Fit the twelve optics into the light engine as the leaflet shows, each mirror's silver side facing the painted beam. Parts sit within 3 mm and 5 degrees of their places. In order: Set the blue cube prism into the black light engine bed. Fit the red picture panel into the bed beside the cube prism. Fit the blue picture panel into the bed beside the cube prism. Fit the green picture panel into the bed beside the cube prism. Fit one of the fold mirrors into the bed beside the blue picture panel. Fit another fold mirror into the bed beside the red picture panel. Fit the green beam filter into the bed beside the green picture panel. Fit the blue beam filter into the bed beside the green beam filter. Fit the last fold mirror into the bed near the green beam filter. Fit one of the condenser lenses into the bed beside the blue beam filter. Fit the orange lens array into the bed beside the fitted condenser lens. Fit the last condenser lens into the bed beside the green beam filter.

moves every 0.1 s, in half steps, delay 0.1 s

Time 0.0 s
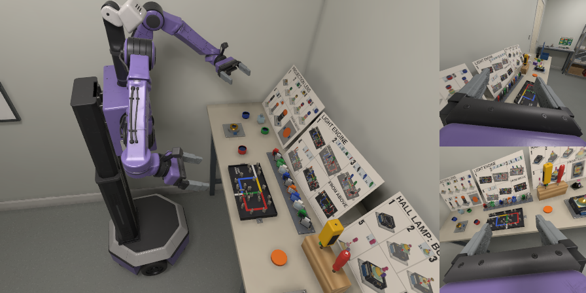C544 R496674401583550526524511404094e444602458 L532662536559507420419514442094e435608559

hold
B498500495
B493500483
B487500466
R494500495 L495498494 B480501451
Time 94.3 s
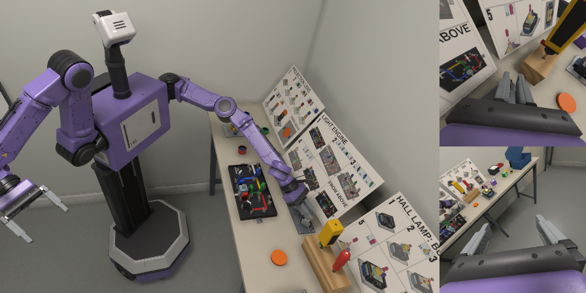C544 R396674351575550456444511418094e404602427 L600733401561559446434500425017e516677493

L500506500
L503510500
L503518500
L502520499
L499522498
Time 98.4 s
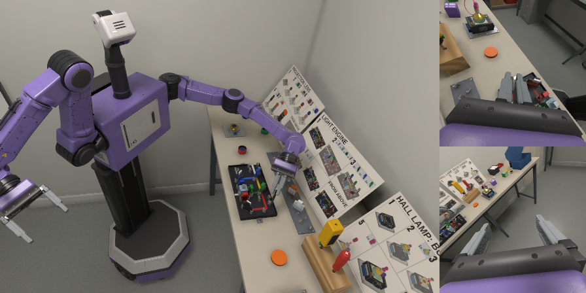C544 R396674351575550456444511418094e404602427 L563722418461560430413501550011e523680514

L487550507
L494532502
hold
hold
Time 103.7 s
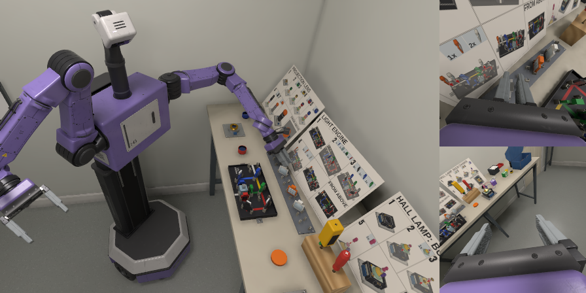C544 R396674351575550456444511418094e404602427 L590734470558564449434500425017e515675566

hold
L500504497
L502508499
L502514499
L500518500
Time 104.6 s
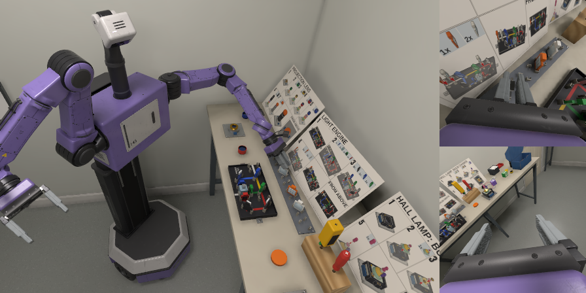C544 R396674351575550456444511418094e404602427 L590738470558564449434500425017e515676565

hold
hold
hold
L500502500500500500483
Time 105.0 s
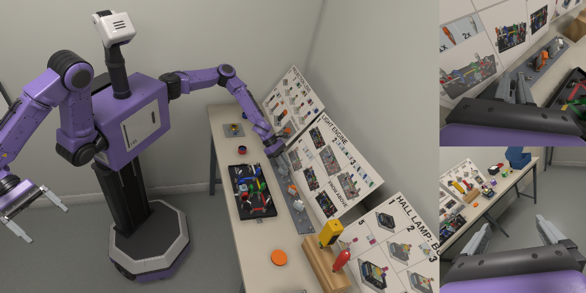C544 R396674351575550456444511418094e404602427 L590739470558564449434500425017e515676565

hold
hold
hold
L500496500
L497480500
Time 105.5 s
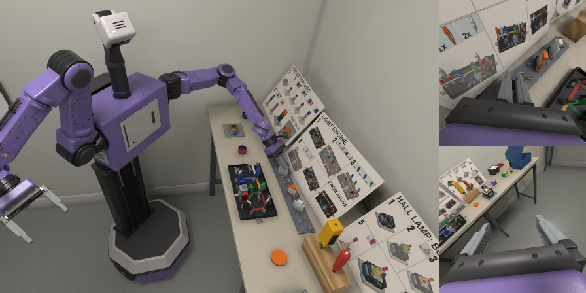C544 R396674351575550456444511418094e404602427 L590739470558564449434500425011e515677565

L497454500
L493420500500496500500
L486398501500490500500
L470406502501478502500
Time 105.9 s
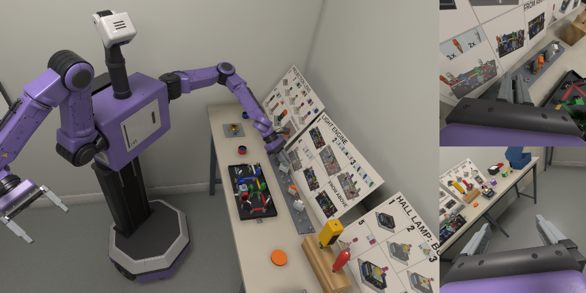C544 R397674351575550456444511418094e404602427 L589731470558564450435500424011e515675566

L454430504501464502500
L442460505500454500500
L439476507499450498500
L436488507499448498500
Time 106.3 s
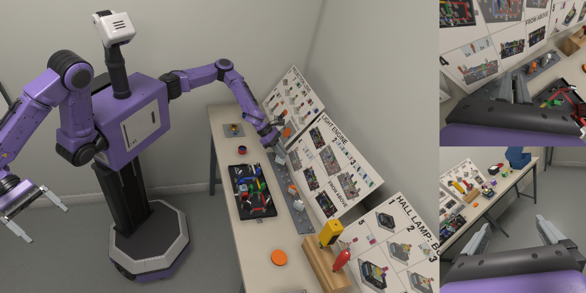C544 R396674351575550456444511418094e404602427 L582720471566564462450500413011e513671568

L434494508500448500500
L431500508500448500500
L433502509500448500500
L433504506500448500500
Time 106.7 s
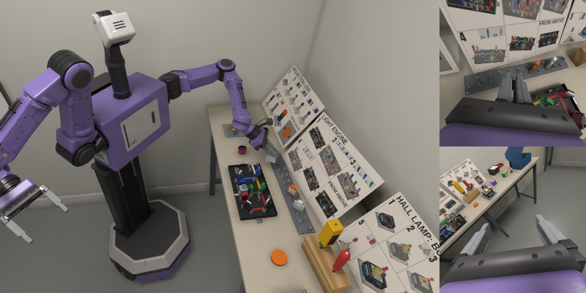C544 R396674351575550456444511418094e404602427 L572719472575564482476500403011e515670565

L433512506500448500500
L435530505500450500500
L440548506500456500500
L459558505500468500500
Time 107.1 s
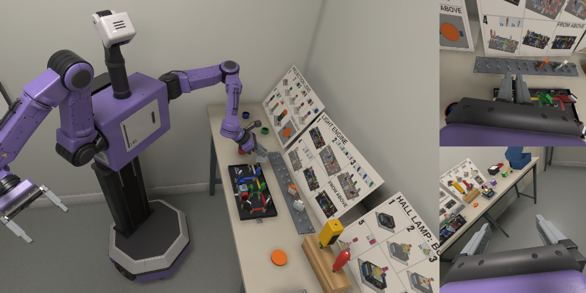C544 R396674351575550456444511418094e404602428 L561722474577564503504499400011e520667555

L478558504
L491542501
hold
hold
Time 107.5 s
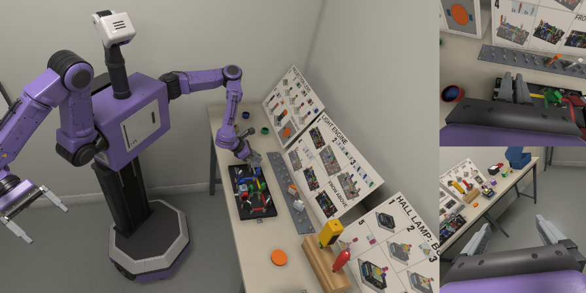C544 R396674351575550456444511418094e404602427 L557730474576564511515499401011e522669548

hold
hold
L500504500
L501510502502500499500
L501516502
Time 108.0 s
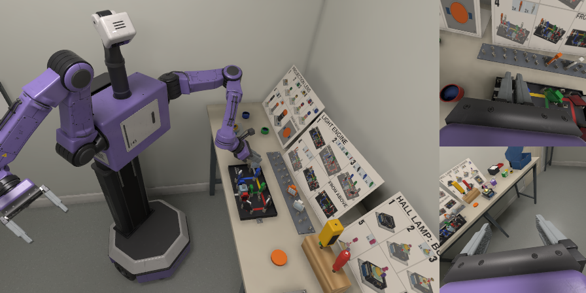C544 R396674351575550456444511418094e404602427 L557731474576564511515499401011e523669548

L501522502
L500526500
L500528500
L500524500
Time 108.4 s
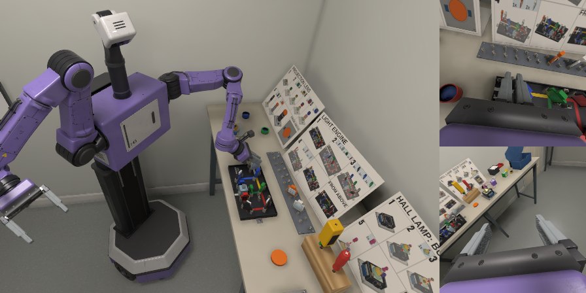C544 R396674351575550456444511418094e404602427 L557734474576564512515500401011e523670547

L500520500
L500512500
L500508500
hold
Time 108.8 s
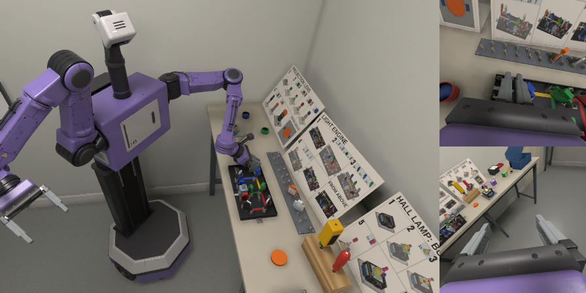C544 R396674351575550456444511418094e404602427 L557738474576564512515500401011e523672546

hold
hold
L500504500501500502510
L498504501501500502506
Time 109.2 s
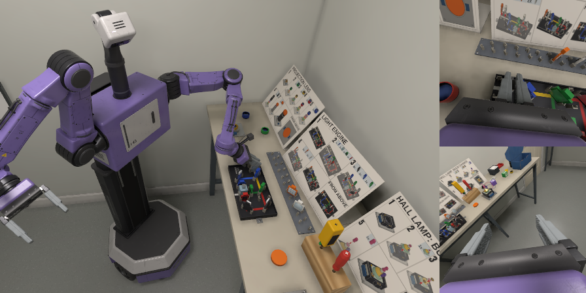C544 R396674351575550456444511418094e404602427 L557738474576564512515500401016e523672546

L500498500
L498478501
L502456499499502498500
L513438488499510498500
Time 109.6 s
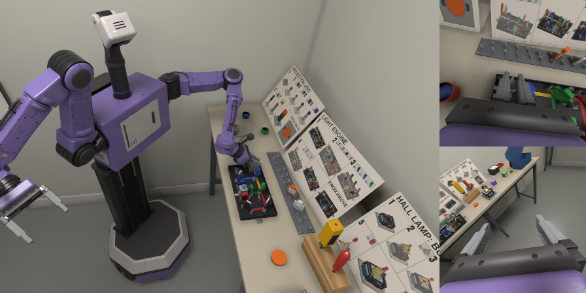C544 R396674351575550456444511418094e404602427 L557737474576564512515500401017e523672546

L530432473500520497500
L547446459500532497500
L560464447499540496500
L568484441499544496500
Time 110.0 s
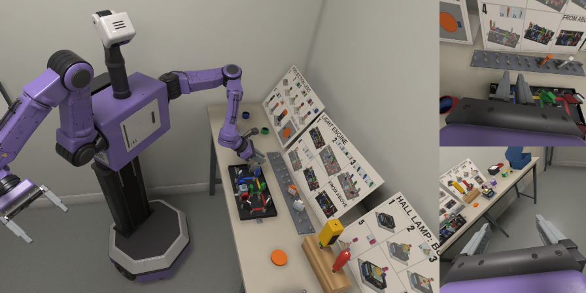C544 R396674351575550456444511418094e404602427 L562727470578563503503500400017e522668549

L570494440499546496500
L571498438499548496500
L571498438498548494500
L570498437496548495500
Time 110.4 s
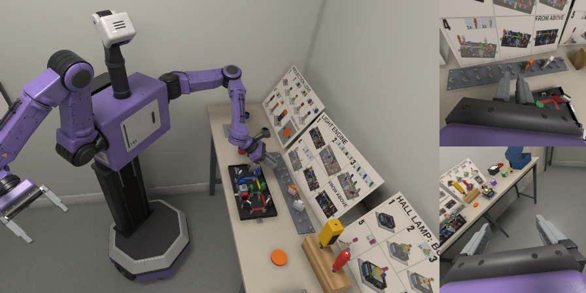C544 R396674351575550456444511418094e404602427 L573726460577561483478501402017e522670550

L570500437496548495500
L570500437496548495500
L569504438496548495500e506520478
L565514440496546495500e507524475
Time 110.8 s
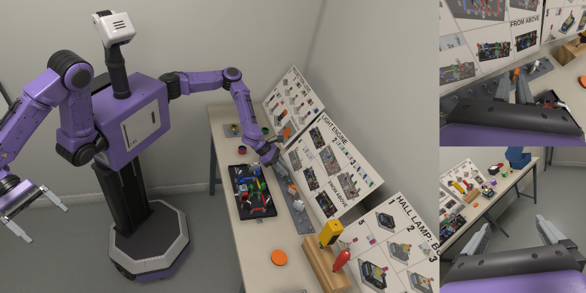C544 R396674351575550456444511418094e404602427 L584726449571559463453501411017e522672549

L560526447496542495500
L543538461498530497500
L526544478499518498500
L512534489
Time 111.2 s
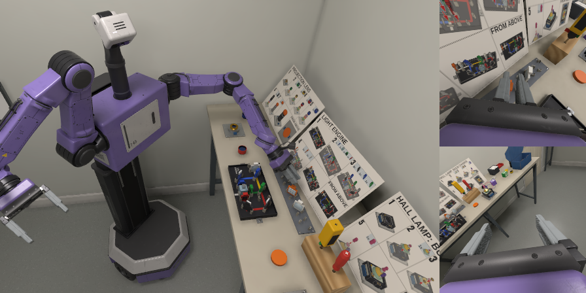C544 R396674351575550456444511418094e404602428 L593730441563557448436501423017e524676544

L503520498
hold
hold
hold
hold
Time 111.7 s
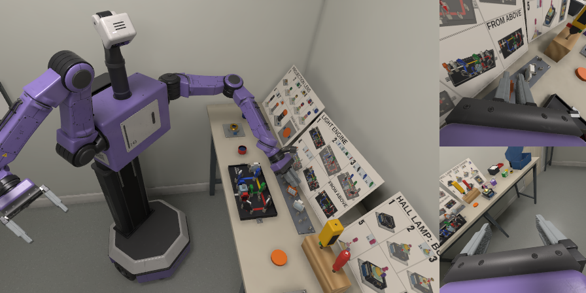C544 R396674351575550456444511418094e404602428 L594733440562557446434501425017e524677542

L502506499
L502510499
L500518497498502501500
L500522500
L500524500
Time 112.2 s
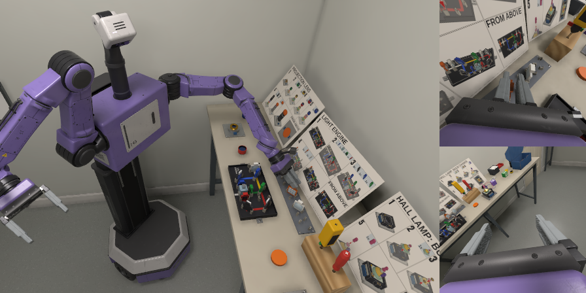C544 R396674351575550456444511418094e404602428 L594735440562557446434500425017e524678542

L498522501
L500516500
L500510500
L500506500
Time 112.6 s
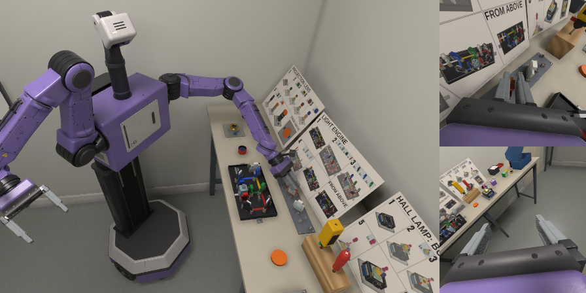C544 R396674351575550456444511418094e404602428 L594738440561557445434500425017e524680541

hold
hold
hold
L500500500500500500483
hold
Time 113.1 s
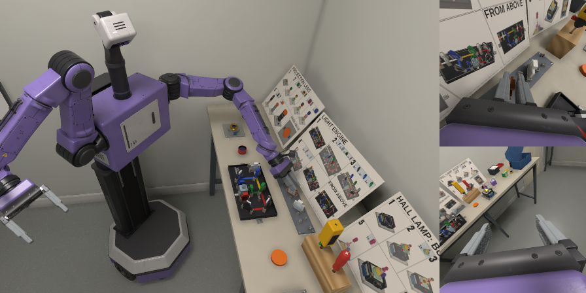C544 R396674351575550456444511418094e404602428 L594739440561557445434500425017e524680541

hold
hold
L500490500
L500472500
L498444501
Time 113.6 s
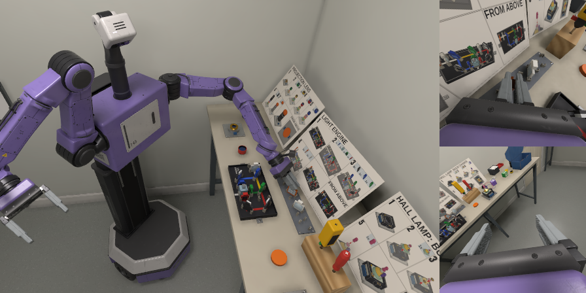C544 R396674351575550456444511418094e404602428 L594738440561557445434500425011e524680541

L495416504500498500500
L483404515500490500500
L465410533500478500500
L447434553500466500500
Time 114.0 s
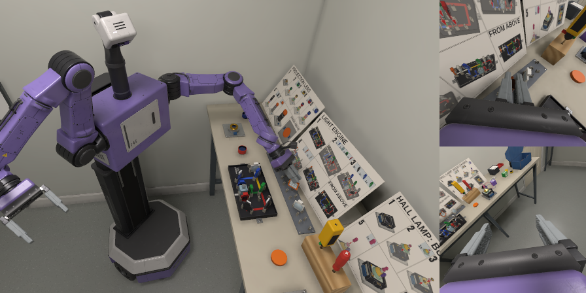C544 R396674351575550456444511418094e404602428 L593726441563557447436500423011e524675544

L436460566500458500500
L431482572500454500500
L429494576500454500500
L426500576500452500500
